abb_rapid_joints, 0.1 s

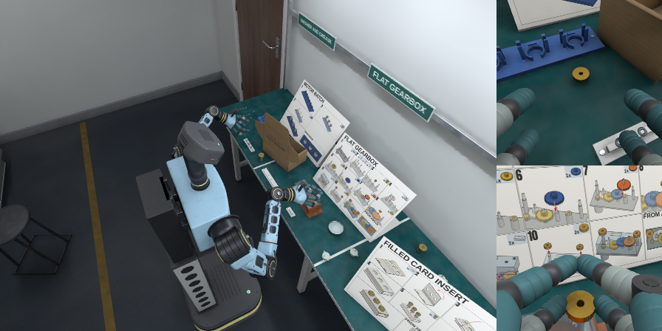R joints 17 8 -49 108 -44 -78 150, 550 -66 114, 92 -21 -32, -22 -98 1, 0, tips 18 -8 130, 19 5 130, -19 18 131, -19 -17 131. L joints -11 41 42 86 85 -73 30, 457 543 76, 75 -33 -57, -41 -91 0, 66, tips 19 41 131, 19 -41 131, -19 -41 131, -19 41 131. Torso joints 661. Base. Camera -24 -658 1259, 24 60 -76, 91 -42 -4
T_ROB_R: MoveAbsJ [17.2,7.9,-49.0,108.0,-43.9,-77.7,150.4], vmax, fine, tool0;
T_ROB_R: g_MoveTo 0.0;
T_ROB_R: Set_thumb [18.3,-7.9,130.4];
T_ROB_R: Set_index [18.6,5.3,130.1];
T_ROB_R: Set_middle [-18.6,18.3,131.2];
T_ROB_R: Set_ring [-18.6,-16.8,130.9];
T_ROB_L: MoveAbsJ [-11.2,40.6,42.2,86.1,85.2,-73.4,29.8], vmax, fine, tool0;
T_ROB_L: g_MoveTo 66.3;
T_ROB_L: Set_thumb [18.6,41.3,131.0];
T_ROB_L: Set_index [18.6,-41.2,131.1];
T_ROB_L: Set_middle [-18.6,-41.1,131.0];
T_ROB_L: Set_ring [-18.6,40.9,131.1];
Set_torso [661.5];
Set_base [0.0,0.0,0.0];

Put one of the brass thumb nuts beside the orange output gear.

T_ROB_R: Set_thumb [18.3,-6.6,129.5];
T_ROB_R: Set_index [18.6,1.2,128.4];
T_ROB_R: Set_middle [-18.6,12.6,129.6];
T_ROB_R: Set_ring [-18.6,-11.5,129.4];
T_ROB_L: MoveAbsJ [-10.1,40.4,41.2,85.5,85.4,-72.9,29.3], vmax, fine, tool0;
T_ROB_L: g_MoveTo 64.4;
T_ROB_L: Set_thumb [18.6,38.4,131.0];
T_ROB_L: Set_index [18.6,-38.3,131.1];
T_ROB_L: Set_middle [-18.6,-38.3,131.0];
T_ROB_L: Set_ring [-18.6,37.9,131.1];
